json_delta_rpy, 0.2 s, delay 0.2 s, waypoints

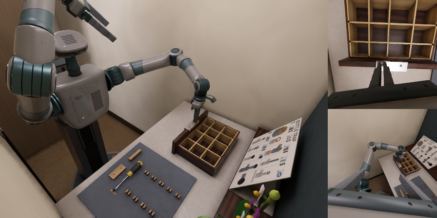R 276 90 677, 18 67 -72, 84 -48 -24, 128. L 608 412 124, 0 0 -100, 11 -99 0, 8. Base. Camera 914 -410 849, -45 66 -60, 81 58 3

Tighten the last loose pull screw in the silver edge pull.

{"right": {"position": {"x": -0.1, "y": -0.1, "z": 0.0}, "rotation": {"roll": 0.2, "pitch": 0.2, "yaw": 0.1}}, "left": {"position": {"x": 0.0, "y": -0.2, "z": -0.5}, "rotation": {"roll": -0.1, "pitch": 0.0, "yaw": -59.9}, "grip": 0.00}, "base": {"forward": -0.8, "left": 0.2, "turn_left": 0.0}}
